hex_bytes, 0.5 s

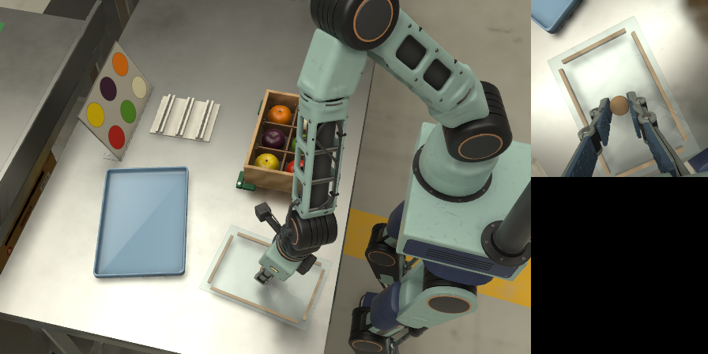R 5 1123 514, -25 95 17, 56 0 83, 26. Base. Camera 1174, 0 84 55, 100 0 0

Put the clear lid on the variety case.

9AB9034416E67FFB9DE04800800800
